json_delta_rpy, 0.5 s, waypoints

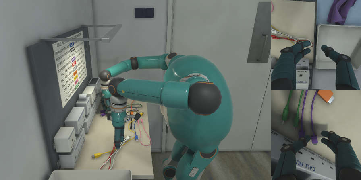R 497 -177 42, 2 2 -100, -66 75 0, 27, tips 0 -23 146, 12 22 147, -12 21 147. L 362 377 182, 4 0 -100, 1 100 0, 28, tips 0 23 145, 12 -22 147, -12 -22 147. Base. Camera 284 1058 682, 1 -93 -38, -100 -1 -1

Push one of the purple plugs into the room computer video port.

{"right": {"position": {"x": 13.9, "y": 12.1, "z": 6.9}, "rotation": {"roll": -0.1, "pitch": 0.0, "yaw": 0.0}, "index": {"index_x": 0.0, "index_y": 0.1, "index_z": 0.3}, "middle": {"middle_x": 0.0, "middle_y": 0.4, "middle_z": 0.1}}, "left": {"position": {"x": 0.0, "y": 0.2, "z": 0.1}, "thumb": {"thumb_x": 0.0, "thumb_y": 0.6, "thumb_z": -0.1}, "index": {"index_x": 0.0, "index_y": 0.3, "index_z": -0.1}, "middle": {"middle_x": 0.0, "middle_y": -0.2, "middle_z": 0.2}}}
